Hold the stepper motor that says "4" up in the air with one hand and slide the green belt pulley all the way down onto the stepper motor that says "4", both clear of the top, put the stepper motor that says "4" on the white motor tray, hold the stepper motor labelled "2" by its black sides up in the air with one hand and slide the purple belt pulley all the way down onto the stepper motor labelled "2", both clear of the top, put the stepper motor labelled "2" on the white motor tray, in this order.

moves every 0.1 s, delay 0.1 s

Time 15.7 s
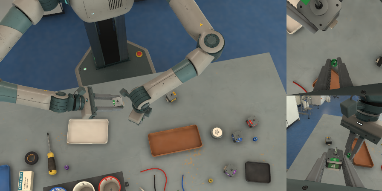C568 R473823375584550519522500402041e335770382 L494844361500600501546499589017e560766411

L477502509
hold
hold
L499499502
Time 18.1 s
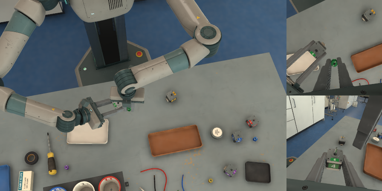C568 R473830376572550549556500417041e348781377 L481816367500600499598500482017e555750409

R500506502500487500500 L467501527500535500500
R500505502500488500500 L472506523500527500500
R501504502 L483506516500517500500
hold
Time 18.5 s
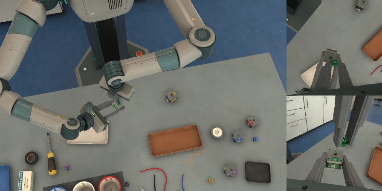C568 R472832376565550558567500425041e354783375 L472817374500600499587500450017e550751407

hold
hold
hold
R500498501
L500501501
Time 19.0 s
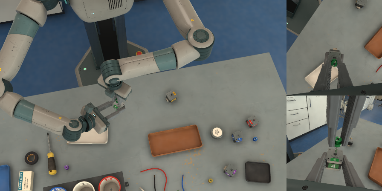C568 R473832376564550559567500426041e354783374 L471817375500600499585500447017e550751407

L500503501
L500505501
L501506501
L501506501
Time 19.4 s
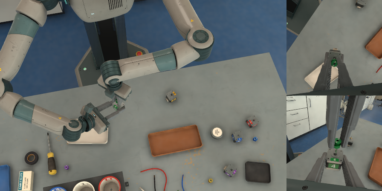C568 R472832376564550559567500426041e354783374 L471819375500600499585500448017e550752407

L501506501
L501505502
hold
hold
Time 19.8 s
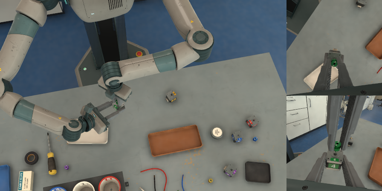C568 R472832376564550559567500426041e354783374 L471821375500600499585500448017e550753407

hold
L500499502501500500500
hold
hold
hold
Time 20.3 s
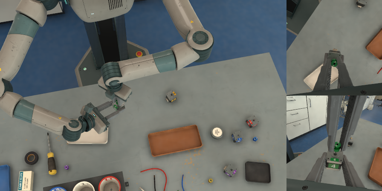C568 R472832376564550559568500426041e354783374 L471821375500600500585500448017e550753407

L500502501
L501505501
L501508501
L501508502
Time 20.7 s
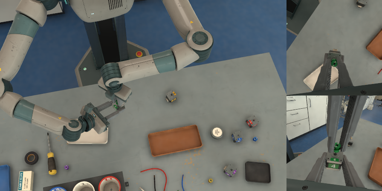C568 R472832376564550559567500426041e354783374 L471822375500600500585500448017e550754407

L501508502
L500506502
L500504502
hold
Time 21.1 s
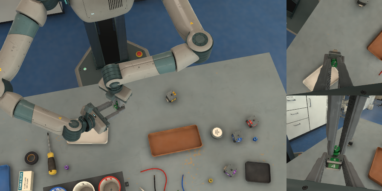C568 R472832376564550559568500426041e354783374 L471824375500600500585500448017e550755407

hold
L501502501500501500513
hold
hold
hold
